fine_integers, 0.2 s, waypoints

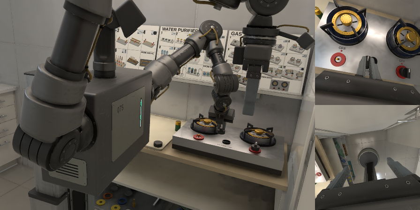R 450 -76 479, 0 0 -100, 0 -100 0, 110. L 357 564 166, 5 54 -84, 100 -9 0, 11. Base. Camera 439 -655 631, -31 90 -30, 94 34 5
44967,-7622,47917,31410,8,18,11000,35652,56417,16635,-19899,-18152,-5909,1077,0,0,0

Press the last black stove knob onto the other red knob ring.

45003,-7624,47898,31415,7,8,11000,35659,56455,16659,-19898,-18145,-5902,0,-32,0,0
